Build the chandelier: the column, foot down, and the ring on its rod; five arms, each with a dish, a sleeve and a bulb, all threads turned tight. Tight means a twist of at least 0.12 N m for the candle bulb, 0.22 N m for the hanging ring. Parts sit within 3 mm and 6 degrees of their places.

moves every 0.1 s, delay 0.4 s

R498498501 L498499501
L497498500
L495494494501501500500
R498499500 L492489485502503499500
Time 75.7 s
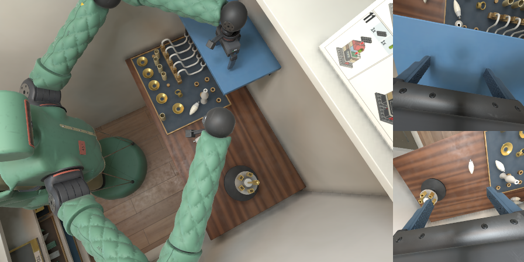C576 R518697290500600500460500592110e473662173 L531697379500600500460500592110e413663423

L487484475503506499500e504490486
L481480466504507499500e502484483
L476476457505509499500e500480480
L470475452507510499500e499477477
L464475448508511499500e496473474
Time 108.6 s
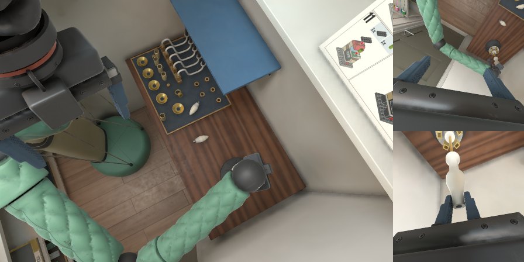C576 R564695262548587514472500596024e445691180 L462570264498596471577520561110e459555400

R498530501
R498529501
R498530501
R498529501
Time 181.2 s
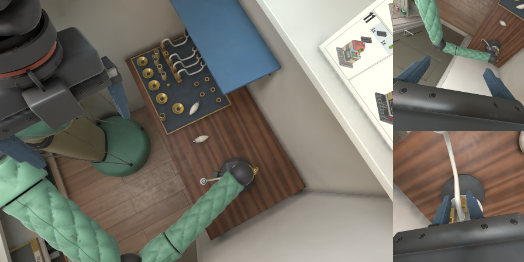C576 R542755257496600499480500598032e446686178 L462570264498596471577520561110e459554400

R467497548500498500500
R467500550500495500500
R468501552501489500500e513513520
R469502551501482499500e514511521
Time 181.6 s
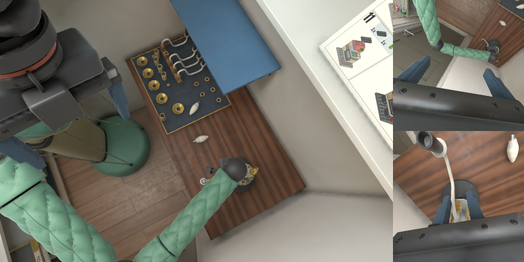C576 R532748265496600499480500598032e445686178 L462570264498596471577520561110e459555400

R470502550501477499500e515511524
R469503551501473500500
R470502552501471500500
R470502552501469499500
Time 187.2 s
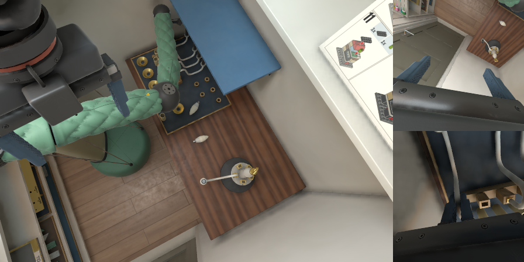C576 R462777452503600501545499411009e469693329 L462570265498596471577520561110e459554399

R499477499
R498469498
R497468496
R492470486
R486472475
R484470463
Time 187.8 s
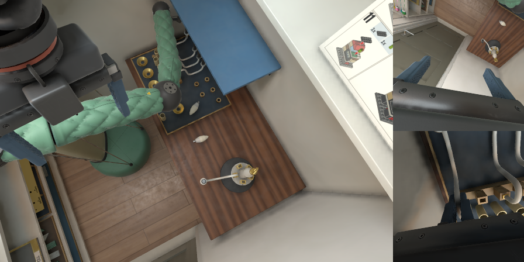C576 R462769452504600501545500411010e472688329 L462570265498596471577520561110e459554398

R484468454
R486467449500500501500e521488456
R489469448500501501500
R493472447500506501500
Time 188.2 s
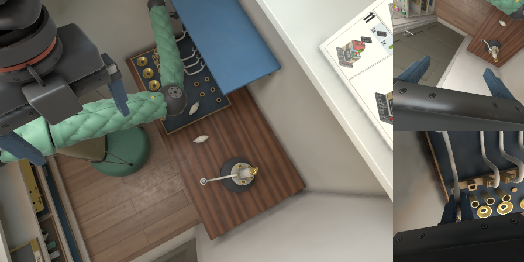C576 R457757442504600502545500411009e479684319 L462570265498596471577520561110e459554398

R496474444500513501500
R500478444500522501500
R504481444501530501500
R509484443501537502500
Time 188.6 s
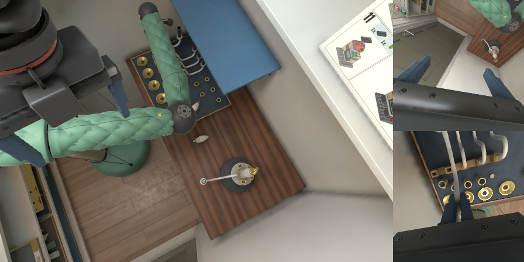C576 R453742416503600503539501408009e487679299 L462570264498596471577520561110e459554399

R513486442501542502500
R518489442500545502500
R521492445500547502500
R525495447500549502500
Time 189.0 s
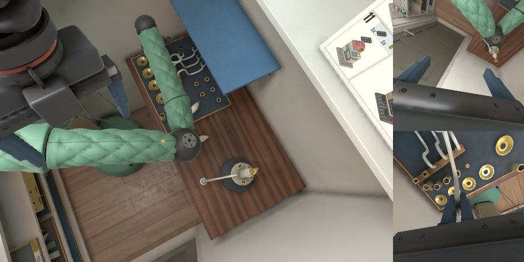C576 R455735395502600503499503400009e489681274 L462570264498596471577520561110e459554399

R528497448500551502500
R530498450500552502500
R532500454500552502500
R534502456500552502500
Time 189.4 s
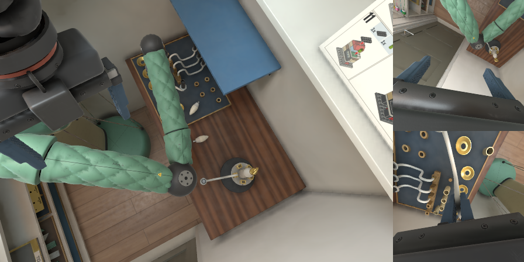C576 R464731370501600503434503425009e484687246 L463570264498596471577520561110e459554399

R536503456500553502500e478506456
R536503458500553502500e479504461
R537503460500552502500
R539504461499552502500
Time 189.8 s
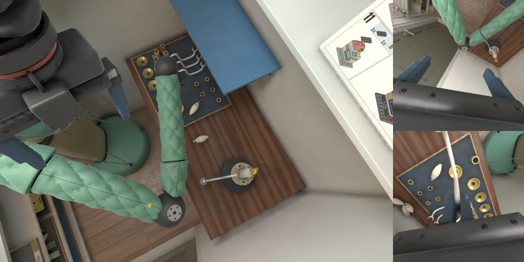C576 R479732348500600504400500496009e474692222 L462570264498596471577520561110e459554399

R541504461499553502500
R541504462499552502500
R543504462499552502500e487503484
R544504463500552502500e490502488
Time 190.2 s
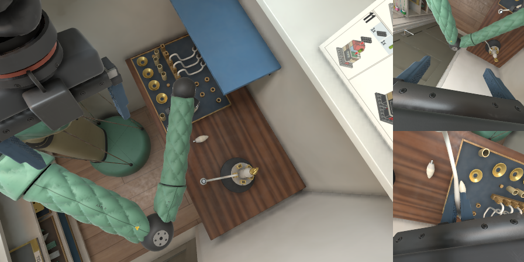C576 R496734329499600504429497570009e465694207 L462570264498596471577520561110e459555399

R543504464500549502500
R544503463499547502500
R545502463499546502500
R545502464499543502500
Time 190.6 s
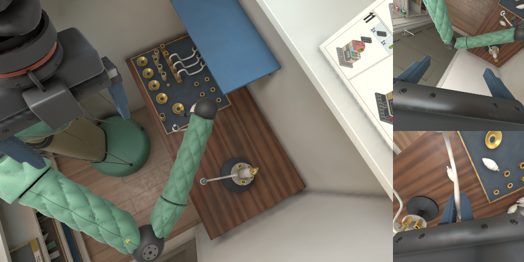C576 R516736312499600505501495600009e458696199 L463570264498596471577520561110e459555400

R544501463499540502500e503499503
R540501464499530501500
R535501466499520500500
R523503474499509500500
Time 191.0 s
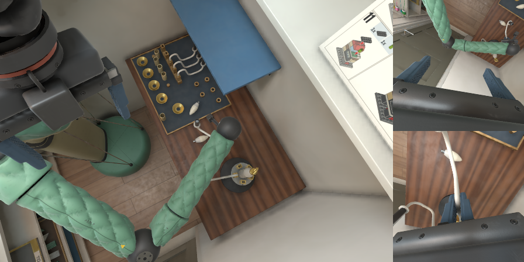C576 R536738295498600505566498575009e456697197 L463570264498596471577520561110e459555400

R513504482500502499500
R505503492500500499500
hold
hold
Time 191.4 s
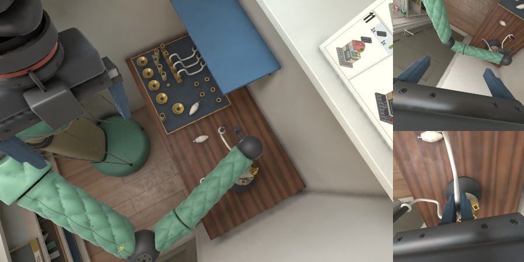C576 R552741279498600505587500549009e456696196 L463570264498596471577520561110e458554400

hold
hold
hold
hold
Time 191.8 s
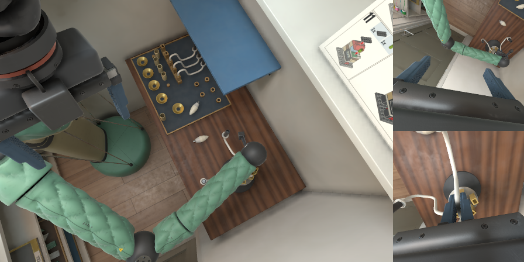C576 R553741277498600505587499549009e456696195 L462570264498596471577520561110e458554400

R498497502
hold
hold
R499498501
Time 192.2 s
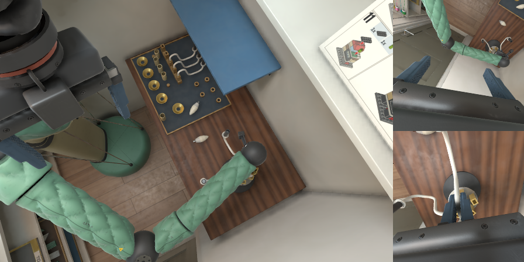C576 R553742277498600505587499549009e456696195 L463570264498596471577520561110e458555400

hold
R499502501
R499510501
R499514501
R498513501
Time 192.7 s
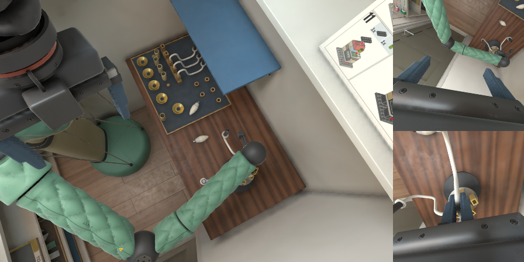C576 R553741278498600505587499549009e456696196 L462570264498596471577520561110e458554400

R498508501
hold
hold
hold
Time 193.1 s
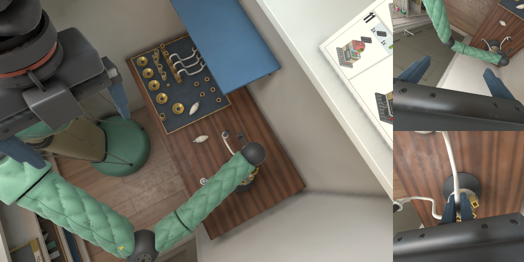C576 R553747278498600505587499549009e455698196 L463570264498596471577520561110e458554400

R499508501
R499519501
R499521501e501507508
R499516501e502505507
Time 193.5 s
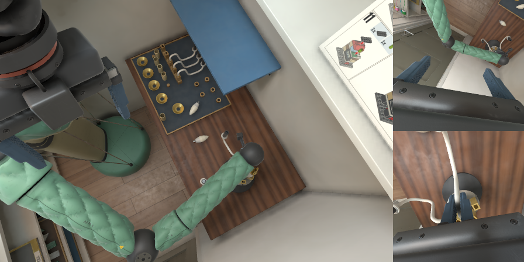C576 R553748278498600505587499549009e455698196 L462570264498596471577520561110e458554400

R498508501e502504507
R498502501e503503507
Re503502506
hold
